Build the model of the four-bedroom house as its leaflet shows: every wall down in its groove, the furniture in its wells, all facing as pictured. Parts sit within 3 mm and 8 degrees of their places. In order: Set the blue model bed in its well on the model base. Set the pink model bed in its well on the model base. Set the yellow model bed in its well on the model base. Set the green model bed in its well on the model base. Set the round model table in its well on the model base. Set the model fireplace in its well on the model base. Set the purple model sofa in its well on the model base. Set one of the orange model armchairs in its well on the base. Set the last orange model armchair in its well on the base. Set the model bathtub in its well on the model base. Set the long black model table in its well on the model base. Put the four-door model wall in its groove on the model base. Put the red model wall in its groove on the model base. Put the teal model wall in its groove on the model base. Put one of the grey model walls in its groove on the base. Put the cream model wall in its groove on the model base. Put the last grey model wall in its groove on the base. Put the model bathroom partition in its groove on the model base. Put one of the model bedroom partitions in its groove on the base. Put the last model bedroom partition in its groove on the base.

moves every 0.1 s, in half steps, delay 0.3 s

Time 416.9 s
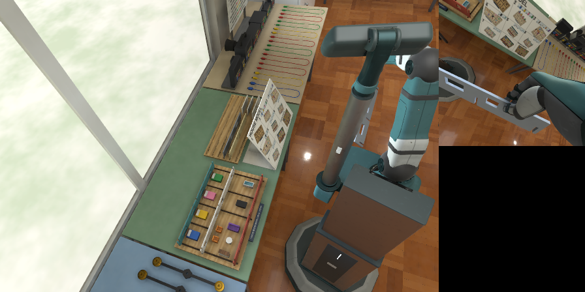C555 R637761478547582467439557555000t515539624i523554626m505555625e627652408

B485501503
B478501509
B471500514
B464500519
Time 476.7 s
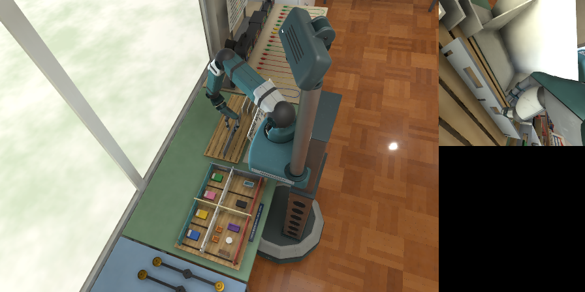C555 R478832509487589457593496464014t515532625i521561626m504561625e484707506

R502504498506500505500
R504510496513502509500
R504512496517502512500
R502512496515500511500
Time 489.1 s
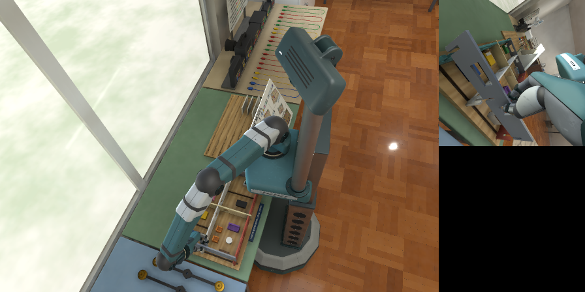C555 R443821341539592494535492593000t515540624i522555626m505555625e466718365

R500510500500500500500
R499510502
R499510502
R500510500
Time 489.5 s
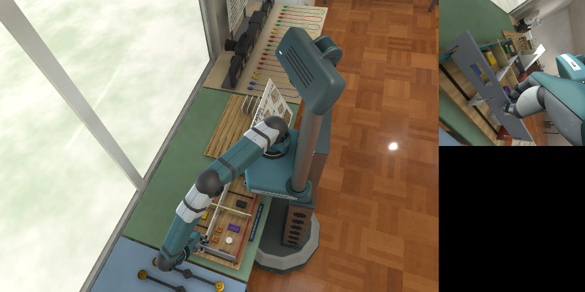C555 R443822341540592494534491594000t515540624i522555626m505555625e466720364

R500510500
R500510500
R500510500
R500510500
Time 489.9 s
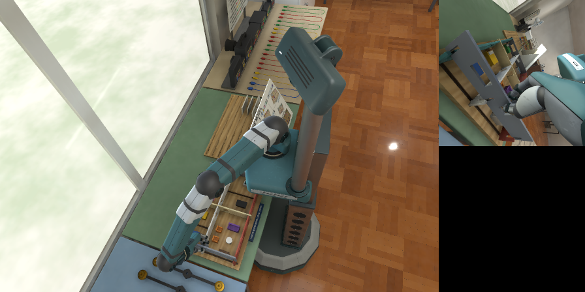C555 R443825341540592494534491593000t515540624i522555626m505555625e465722364

R500510500
R500510500
R499510502
R500508500
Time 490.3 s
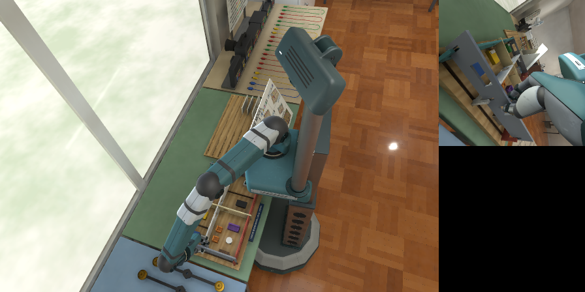C555 R443827341540592494534491593000t515540624i522555626m505555625e465724364

R500508500
R502506501
R501504502
R499502502
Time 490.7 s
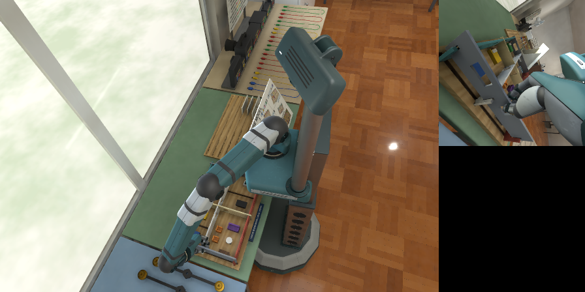C555 R443829341540592494534491593000t515540624i522555626m505555625e465726364

R499502502
R500506500
R500508500
R500510500
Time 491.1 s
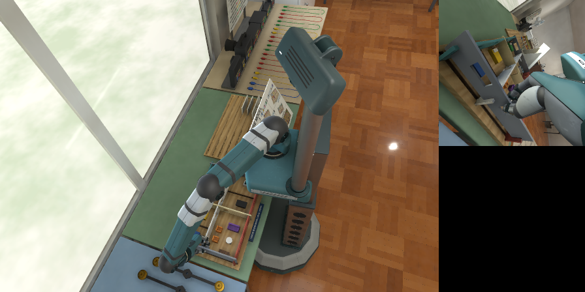C555 R443831341540592494534491593000t515540624i522555626m505555625e465727364

R500510500
R500510500
R500510500
R500510500
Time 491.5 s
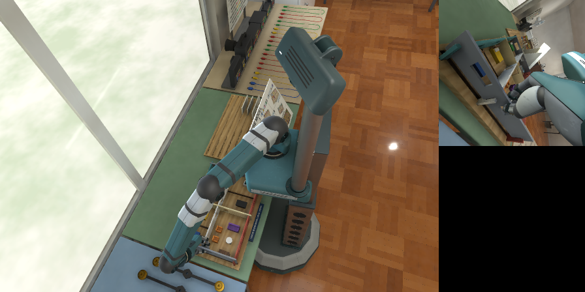C555 R443832341540592494534491593000t515540624i522555626m505555625e465729364

R500510500
R500510500
R501510502
R501510502
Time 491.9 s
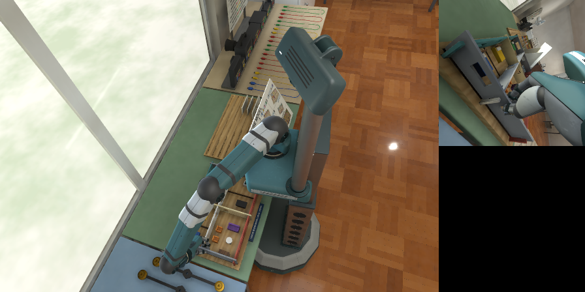C555 R443835341540592494534491593000t515540624i522555626m505555625e465731364

R500510500
R500508500
R500506500
hold
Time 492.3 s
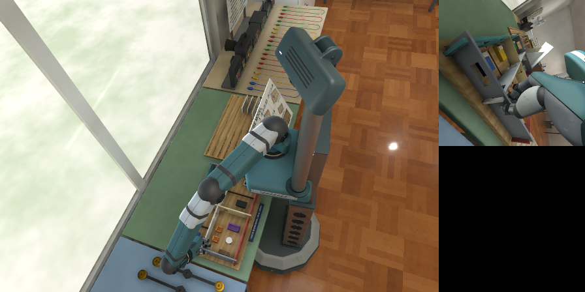C555 R443837341540592494534491593000t515540624i522555626m505555625e465733364

hold
Rt502512496i499493498m500496498
Rt501500500i500499500m500499500
Rt500498500i500502500m500502500
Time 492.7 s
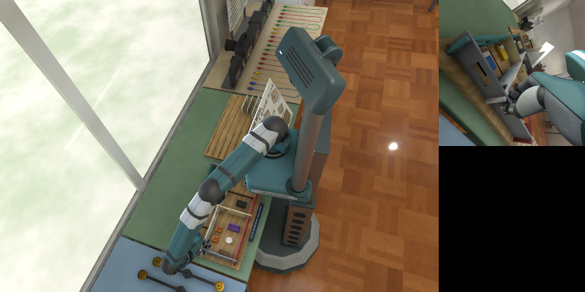C555 R443838341540592494534491593001t515539624i522555626m505556625e465735364

Rt500496500i500504500m500504500
Rt500494499i500508499m500507499
Rt500494500i499507499
Rt500497500i499503499m499502500
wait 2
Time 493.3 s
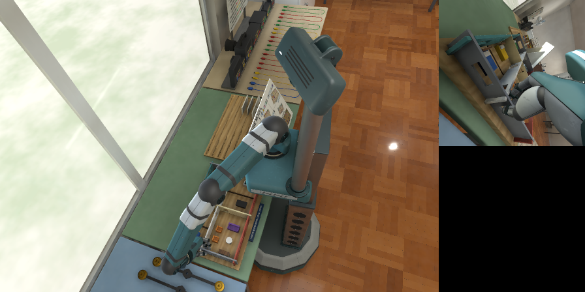C555 R443838341540592494534491593011t515534624i522560626m505561625e465735364

Ri500499500m500499500
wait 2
R500478500
R498456499
R492440498
R485436494499502502500
